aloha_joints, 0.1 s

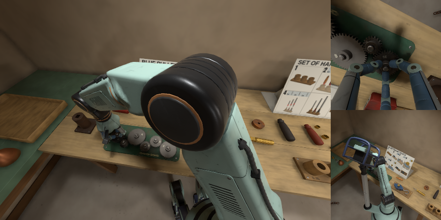R joints -46 26 88 -11 58 -12, 369 381 42, 1 -1 -100, 45 89 0, 18, tips 0 -17 145, 15 8 145, -15 8 145. Torso joints 114. Base. Camera 67 196 557, 62 -12 -78, -19 -98 0
[-0.811, 0.449, 1.536, -0.192, 1.018, -0.201, 0.13, 0.000, -0.017, 0.145, 0.015, 0.008, 0.145, -0.015, 0.008, 0.145, 0.114, 0.000, 0.000, 0.000]

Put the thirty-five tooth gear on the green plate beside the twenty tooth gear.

[-0.811, 0.449, 1.538, -0.192, 1.015, -0.200, 0.03, 0.000, -0.011, 0.142, 0.007, 0.004, 0.140, -0.007, 0.003, 0.141, 0.114, 0.000, 0.000, 0.000]
